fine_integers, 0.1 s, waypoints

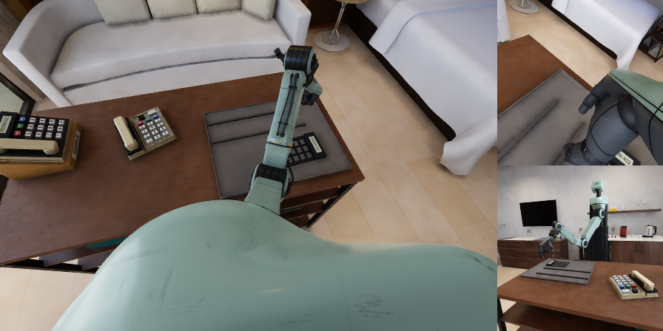R 612 -407 930, 16 19 -97, 13 -98 -17, 37, tips 19 17 149, 20 95 150, 8 53 90, -13 48 80. Base. Head -20 60. Camera 92 -23 1527, 46 -17 -87, -35 -94 0
61242,-40732,93027,-29408,-1773,-2591,3720,1936,1743,14879,1958,9479,14981,788,5267,8963,-1329,4844,7970,0,0,0,-3531,10550

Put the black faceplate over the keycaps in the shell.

55523,-43019,92909,-29481,-731,-2568,3821,1896,1807,14878,1952,9497,14982,765,5270,9020,-1330,4824,8031,-4,4,8,-3484,10553
